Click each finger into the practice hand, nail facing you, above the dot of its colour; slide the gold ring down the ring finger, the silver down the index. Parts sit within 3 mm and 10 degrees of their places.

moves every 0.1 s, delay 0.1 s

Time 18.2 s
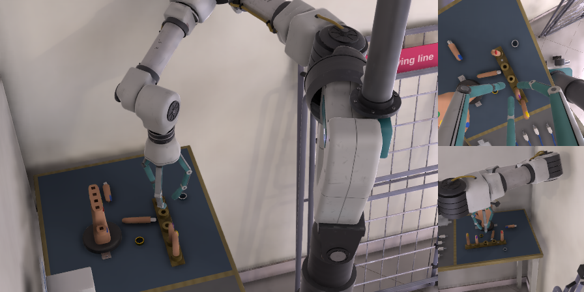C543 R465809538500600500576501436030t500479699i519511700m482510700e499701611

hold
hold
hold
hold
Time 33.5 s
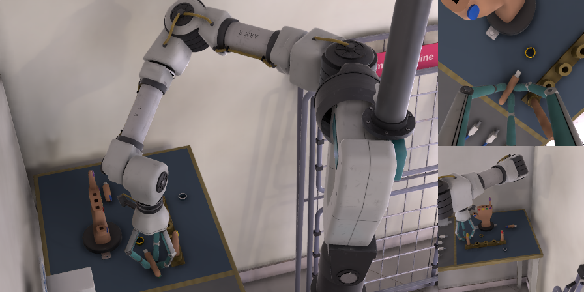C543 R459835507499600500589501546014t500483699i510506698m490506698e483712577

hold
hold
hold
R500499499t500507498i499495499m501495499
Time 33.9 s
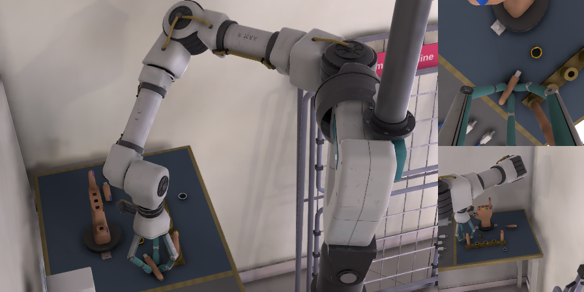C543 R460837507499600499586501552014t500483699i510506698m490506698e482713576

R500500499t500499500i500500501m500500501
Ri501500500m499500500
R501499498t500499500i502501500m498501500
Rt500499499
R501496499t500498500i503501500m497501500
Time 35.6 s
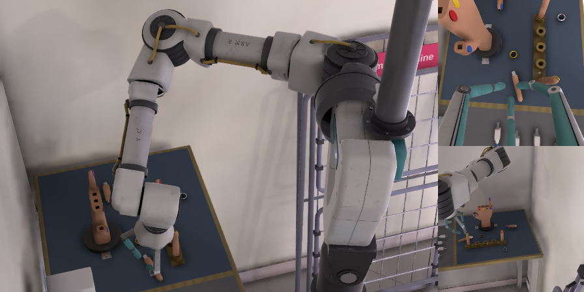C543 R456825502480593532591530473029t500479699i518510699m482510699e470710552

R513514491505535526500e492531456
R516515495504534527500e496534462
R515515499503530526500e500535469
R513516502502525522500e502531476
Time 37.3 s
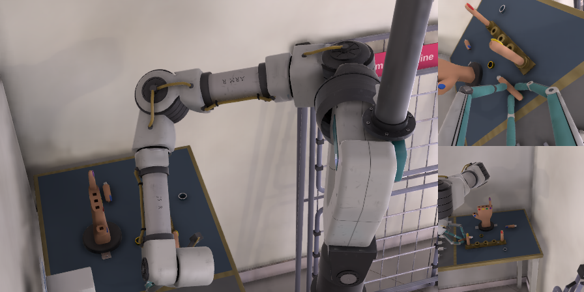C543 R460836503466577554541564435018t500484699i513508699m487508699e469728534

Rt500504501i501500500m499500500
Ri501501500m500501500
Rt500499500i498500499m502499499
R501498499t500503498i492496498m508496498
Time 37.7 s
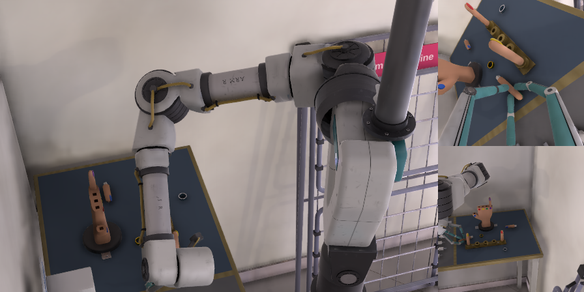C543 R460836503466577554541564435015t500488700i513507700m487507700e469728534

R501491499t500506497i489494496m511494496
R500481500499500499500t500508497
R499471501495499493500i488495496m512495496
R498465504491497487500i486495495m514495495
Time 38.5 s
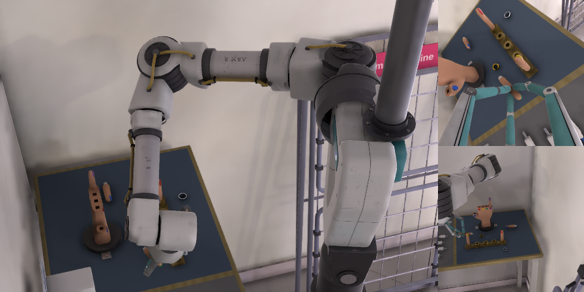C543 R460823504479588542554547430008t500493697i511505699m489505699e471716551

R499472526481494477500i484495494
R498476529480494478500
R498481532479493478500
R498487534478493479500
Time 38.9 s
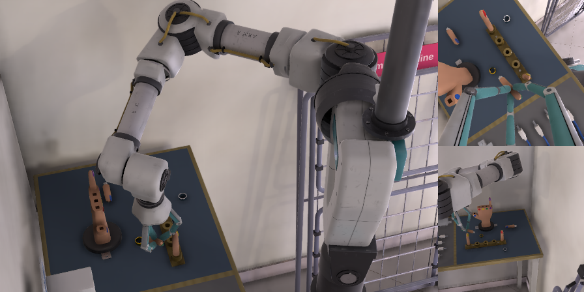C543 R461815511502598521567515427008t500493697i511505699m489505699e481710575

R499492536478493480500m517496494
R499496537478493480500i483496494
R499501537478493481500t500503500
R499505536477493481500
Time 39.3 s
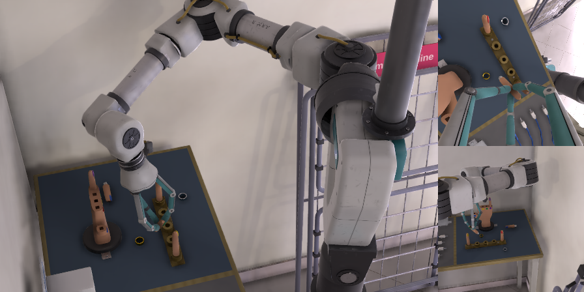C543 R462811522525597498572480433008t500493697i511505699m489505699e494712591

R500509536477494482500
R500512534477494482500t500503499
R500515530478495484500
R500516524481495487500
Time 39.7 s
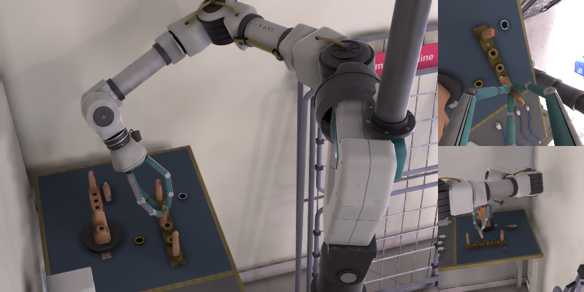C543 R463813533546586476568449447008t500493698i511505699m489505699e500720595

R501512515488497492500t500502499i483496494
R501506506494498496500
hold
hold
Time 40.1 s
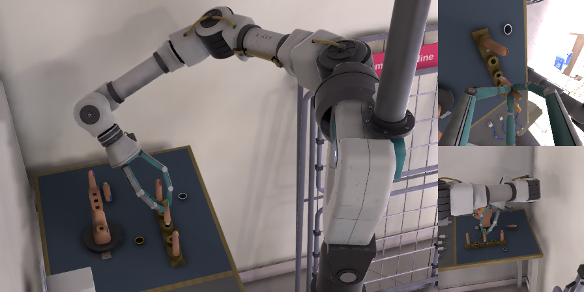C543 R464817539557574464562433461008t500492698i511505699m489505699e500727592

hold
R501499499502500503500t500502500
R502499499503500504500e504494505
R502499499m518496494
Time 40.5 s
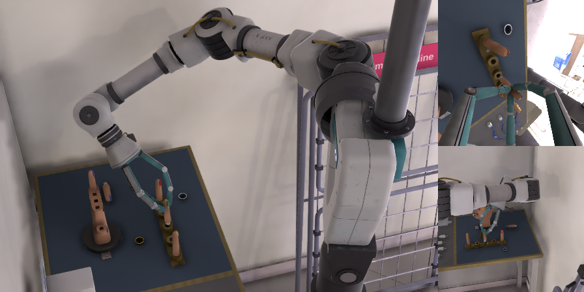C543 R464817538557574464563433461008t500492698i511505699m489505699e500727592

R502501499
R501503498i482497494
R501504498t500501499
R501505498m518497493
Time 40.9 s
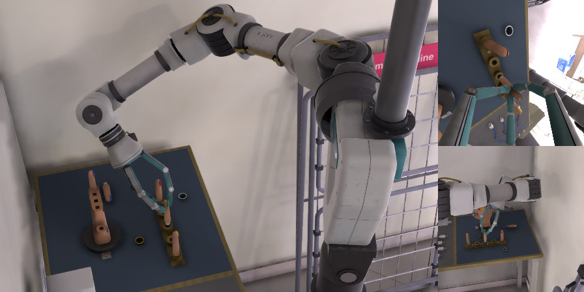C543 R464818539555577466565436459008t500492698i511505699m489505699e500726593

R502506499
R501508499500500501500
R501508500
hold
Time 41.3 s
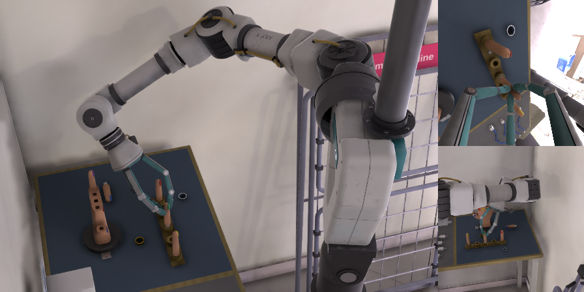C543 R464820538555576466565436459008t500492698i511505699m489505699e500727593

hold
hold
hold
R501499499t500501500i491498497m509498497
R501500499t500499500i500500501m500500501
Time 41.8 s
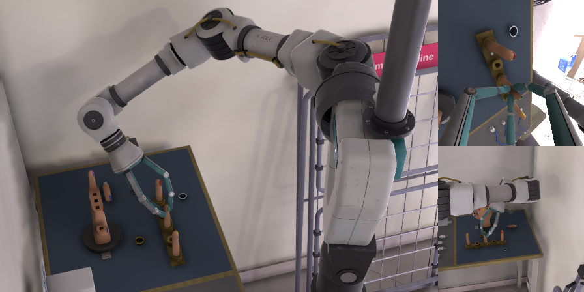C543 R464822539554577466565436459008t500492698i511505699m489505699e500728593

Ri501501500m499501500
R501499498t500498500i501501500m499501500
Rt500497500i501501499m499501499
R502498498501501501500t500497500i502501499m498501499
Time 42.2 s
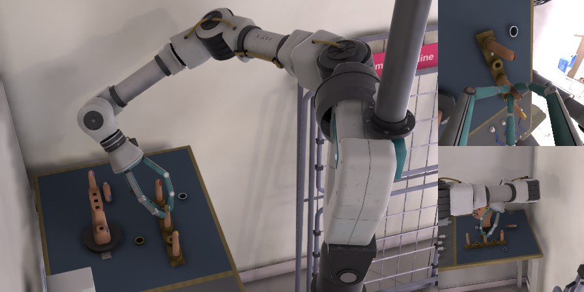C543 R464822538554577466565436459013t500490698i513506699m487506699e500728593

R503497498506503506500t500492501i506504500m495504500
R505496497511505511500t500491501i505504500
R506496496515506516500t500493501
R507496495516507518500i501501500
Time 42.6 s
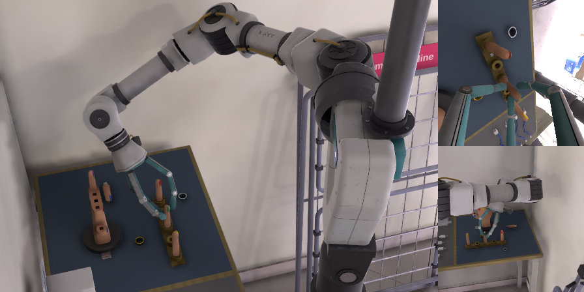C543 R464822538547583470568444453027t500481699i518510699m482510699e502725595

R507496495516507518500
R507496495515508519500t500499500
R507497495515508519500e514480513
R508498495515508519500
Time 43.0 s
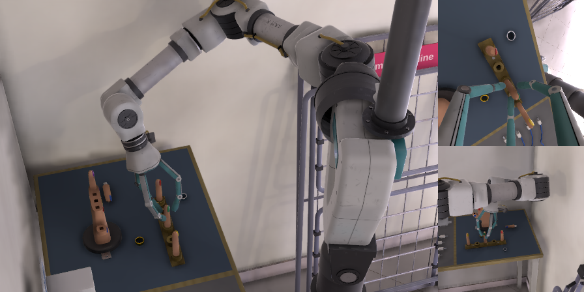C543 R464822538526595483573469439029t500479699i518510699m482510699e508719601

R508498495514508519500
R507498494513508518500
R505498496509506514500
hold
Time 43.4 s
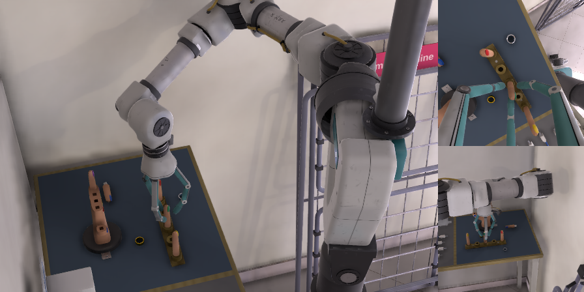C543 R465822538502600499570497429029t500479699i518511699m482510699e511713604

R501499499
hold
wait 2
R501499498t500504500i497498500m504498500
R502499498
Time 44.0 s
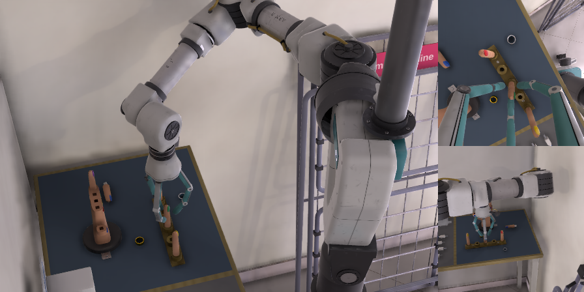C543 R465822538500600500569500428029t500479699i518510699m482510699e511713604

Ri497498500m504498500
Rt500504500i497498500m504498500
Ri497498500m504498500
Rt500504500i497498500m504498500
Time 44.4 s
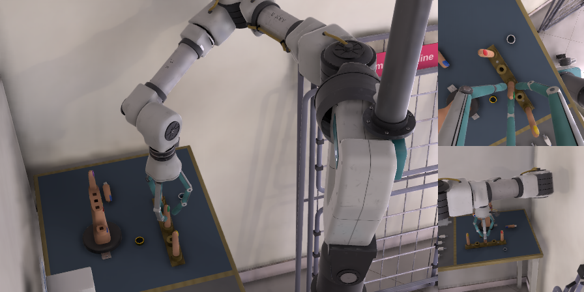C543 R465823538500600500569500428020t500484699i515508699m487508699e511713604

Rt500504500i497498500m504498500
Ri497498500m504497500
Rt500499500i499500500m501499499
R501497499t500504499i494497498m506496497
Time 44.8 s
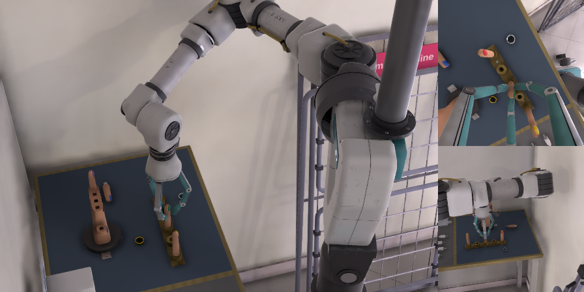C543 R465822538500600500569500428012t500487699i512507699m490506700e511713604

R501490499t500508497i489494496m511494495
R499479498t500511496i487493495m514493495
R493465498500496500500
R485455497500492500500i487492495
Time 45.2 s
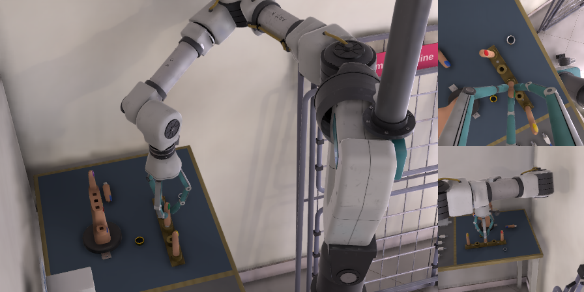C543 R465820538500600500569500428010t500488699i511506699m491505699e512712604

R472450496500487500500m512492495
R461451495500483500500
R453454494500481500500
R449456494500480500500e475482483
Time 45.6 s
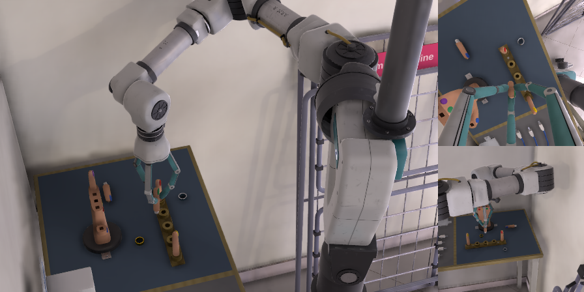C543 R456803537500600500579500439010t500489699i511506699m491505699e508706603

R447458493501480500500
R446460493501480500500
R447466493500481500500
R451472494500481501500
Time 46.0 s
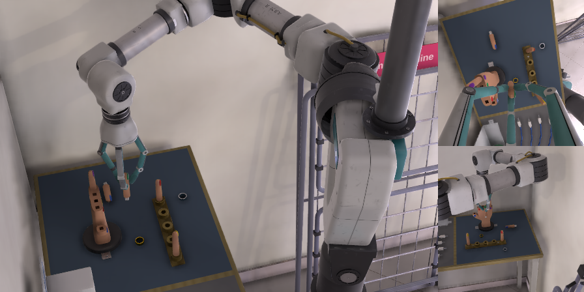C543 R440792535500600500590500456010t500489699i511506699m491505699e501701597

R460483495500483501500
R472493496500485501500
R484499497500490501500
hold
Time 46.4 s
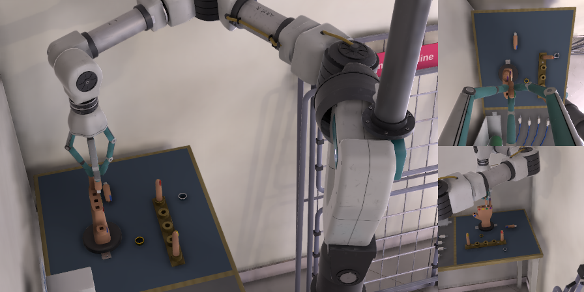C543 R426785534501600500597499475010t500489699i511506699m491505699e493699590

Ri488491494
R501499499
hold
Rt500506499i492494497m508496497
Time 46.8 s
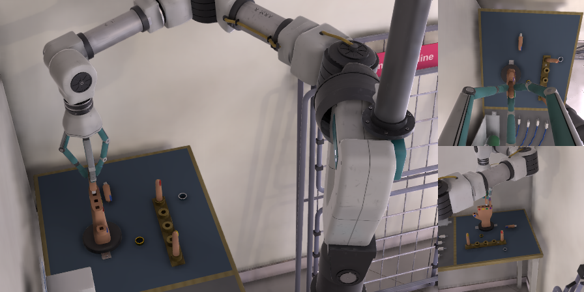C543 R424785533500600500598500480010t500488699i511506699m491505699e492700589

R501499498501499500500
R501500497503498499500t500506498
R501502496503497498500
R501503497
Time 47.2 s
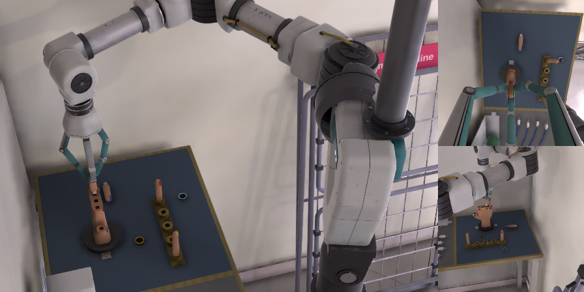C543 R424786533500600501598500480011t500488699i512506699m491505699e492700589

R501505498
R501507499
R501507499
R501505499
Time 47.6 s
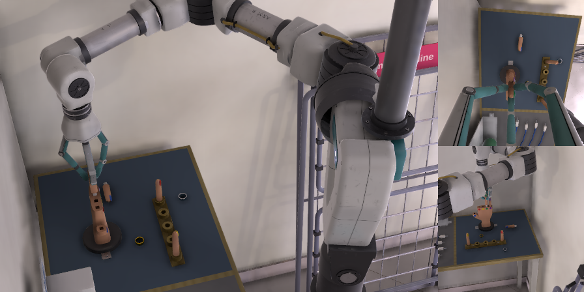C543 R424787533502600502598499482010t500488699i512506699m491505699e490700587

hold
hold
hold
R501503499
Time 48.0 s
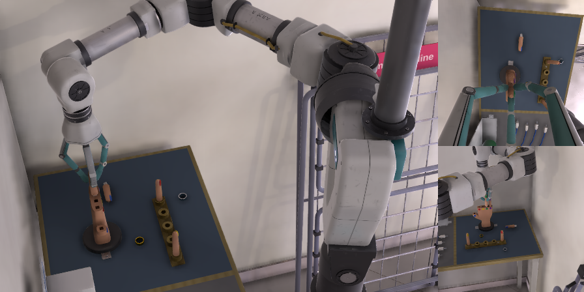C543 R424789533502600502598499482010t500488699i512506699m491505699e490701587

R501508498
R501513499
R501515499
R502516500t500507498i490494496m508494497
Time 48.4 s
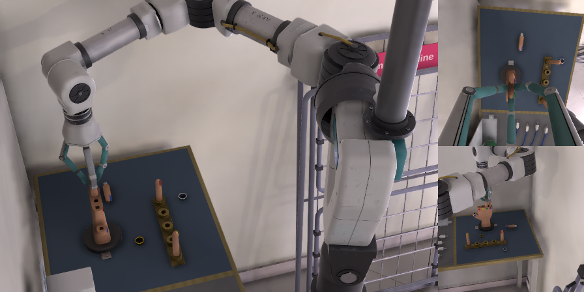C543 R423790533501600502598499482010t500488699i512506699m492505699e490702587

R501514500t500509497i488493495m509493496
R501504500t500510497i488491495m509492496
R501496500
R501491500
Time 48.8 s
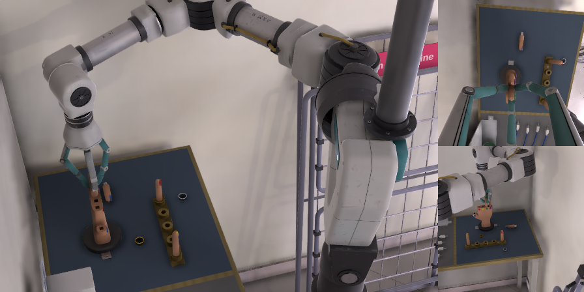C543 R424792533501600502598499482010t500488698i511507698m493506698e490703587

R501489500
R501489500t500508497i490491496m507492497
Rt500510497i489491495m509492496
Ri489490495m510491496
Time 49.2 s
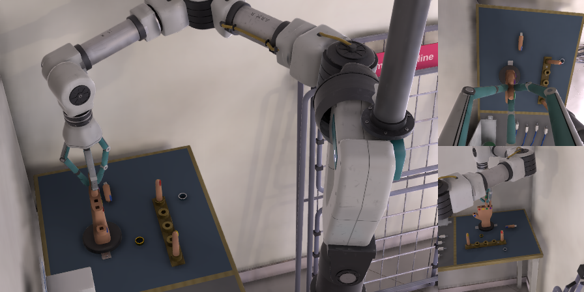C543 R424791533502600502598498482010t500487699i511506699m491505699e490702587

Rt500511496m511491495
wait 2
R500494499t500506498i495495497m505496497
Rt500500501i500500499m500500501
Rt500499500i501500500m499500500
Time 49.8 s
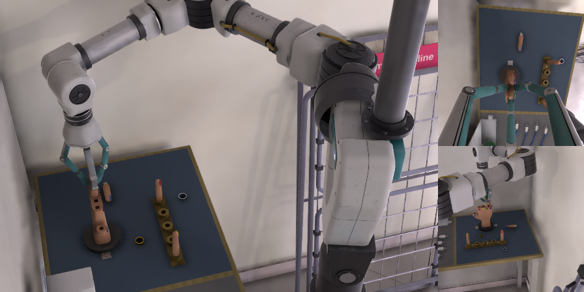C543 R424791533502600502598498482011t500487699i511506699m491505700e490702587

Rt500498500i501500500m499500500
R501497499t500497499i501501500m499501499
R501496498t500497500i502501500m498501499e499497500
R501489498t500494500i506503500m492505499e500492499
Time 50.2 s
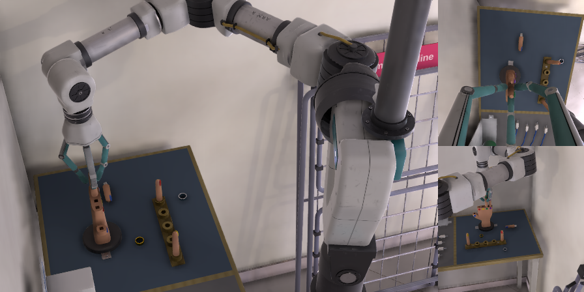C543 R423789533502600502598499482017t500484699i513508699m489507700e490701587

R502480497500499500500e501491501
R508471489500496500500m495503500e502487501
R516467480500492500500e502487501
R531481472500489500500
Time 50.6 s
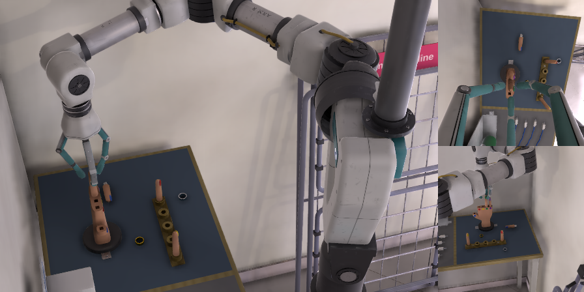C543 R424783532501600502599499484029t500479699i518510699m482511699e491698587

R543500469500487500500
R551519471499486500500
R554529474499485500500
R554535477499485500500
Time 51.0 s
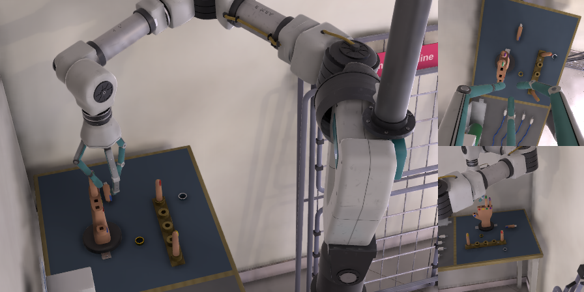C543 R438784522501600502600499499029t500479699i518510699m482511699e492697589

R554538479499485500500
R553541482499485499500e507516508
R552542485499486499500
R551543489499486500500
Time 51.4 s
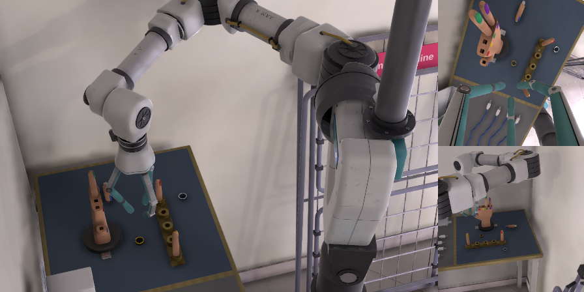C543 R455797516500600501599500516029t500479699i518510699m482511699e494702591

R548545492499486500500
R539544498499488500500
R527542502499490500500
R515535504
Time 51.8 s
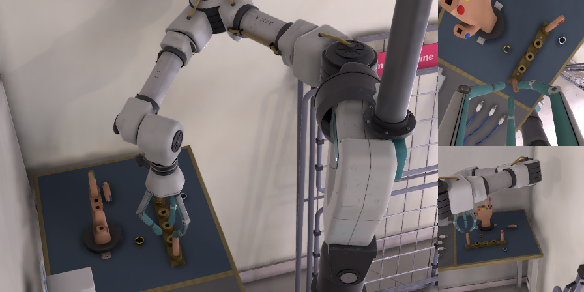C543 R471813514500600500595500532029t500479699i518510699m482511699e496711593

R507527502
R502516500
R501508499
hold
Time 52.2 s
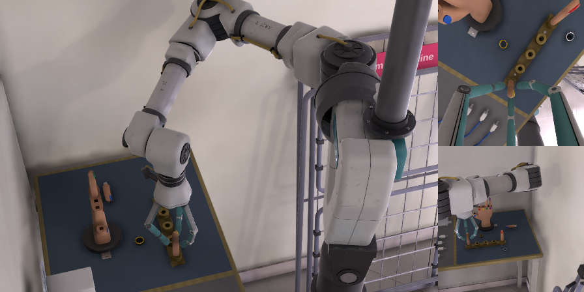C543 R472821515500600500594500534029t500479699i518510699m482511699e497714593

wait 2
R500498499t500502500i498499500m502499500
Rt500504500i496498500m504498500
Rt500504500
Rt500504500i496498500m503498500
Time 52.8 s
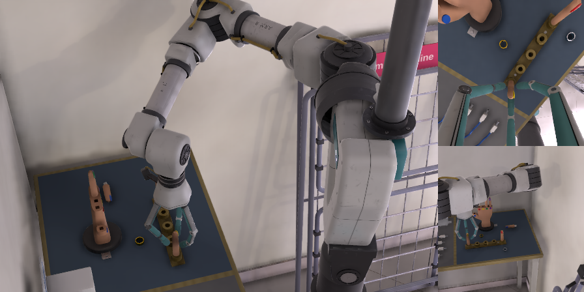C543 R472821515500600500594500534025t500481699i517509699m483510699e497715593

Rt500504500i496498500m503498500
Rt500504500m503498500
Rt500504500i497498500m503498500
Rt500504500i497498500m503498500
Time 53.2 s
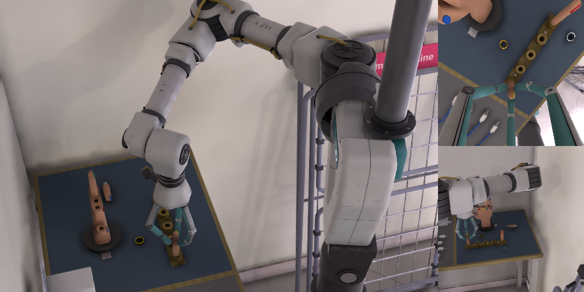C543 R472821515500600500594500534015t500486699i512507699m488507699e497715593

Rt500501500i496498500m504498500
R501498499t500503499i496498499m504498499
R501489499t500507497i492495496m509495496e502492503
R500478500t500511496i487493494m513492494
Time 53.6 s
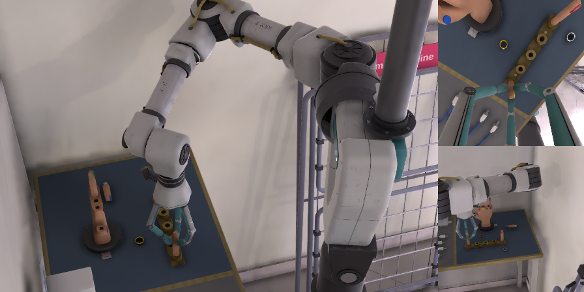C543 R472821515500600500594500534012t500488699i511506700m489507700e497714593

R491463502500504500500
R481453505500509500500
R466450509500514500500
R455451512501517500500
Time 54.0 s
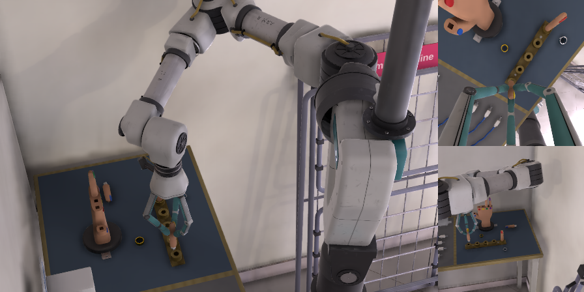C543 R469811516500600500595500531010t500489699i510505699m490506699e498709594

R448455514501519500500e498479499
R444458514500520500500
R441460515500520500500
R441463516500520500500
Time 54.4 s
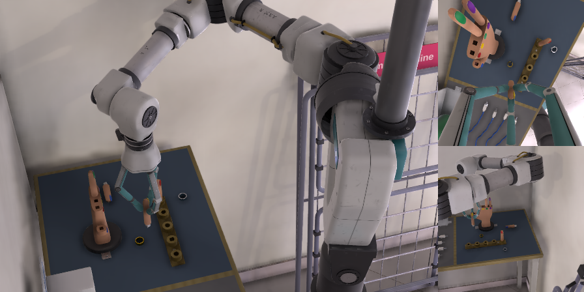C543 R453796520500600500599500511010t500489699i510505699m490506699e497703594

R442467516500519500500
R446472515500519501500
R457483511501517501500
R468493508501515501500
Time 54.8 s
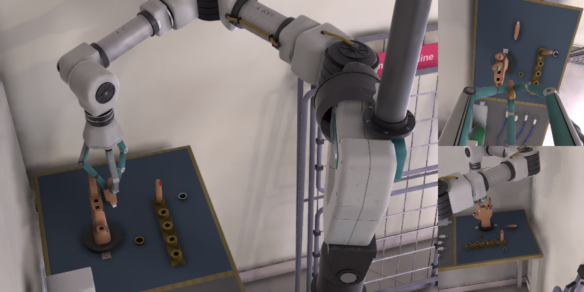C543 R434785526501600500599499488010t500489699i510505699m490506699e493699590

R482499504501510501500
hold
hold
hold
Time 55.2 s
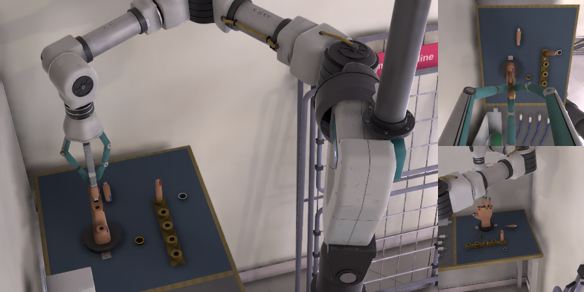C543 R425784528500600500597500475010t500489699i510505699m490506699e491699587

hold
R501499499499504500500
R501500499499508500500
R501502499
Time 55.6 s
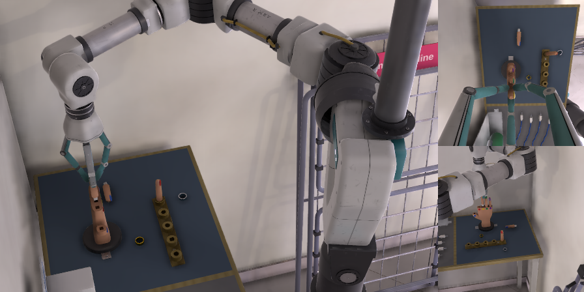C543 R425784528500600500597500474010t500489699i510505699m490506699e491699587

R501504499
R501506499500502500500
R501508499t500509497i487494495
hold
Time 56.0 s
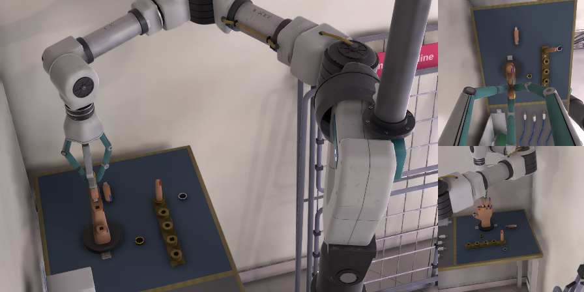C543 R425785528500600499595500468010t500489699i510505699m490506699e491700587

Re499500499
R501500498
hold
hold
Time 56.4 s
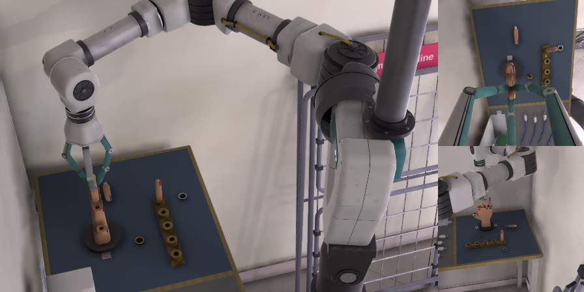C543 R425787528500600499594500467010t500489699i510506699m490506699e491700587

hold
R501503499
R501508499
R501513499
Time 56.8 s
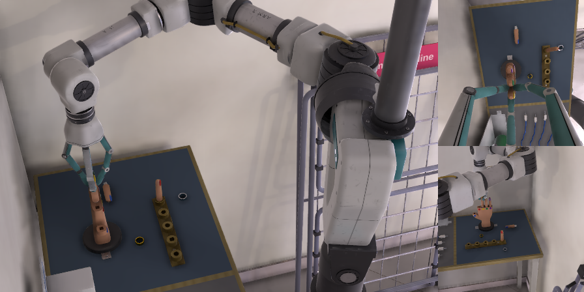C543 R425788528500600499594500467010t500489699i510505699m490506699e490701587

R501515499
R502516499
R501515500
R501508499
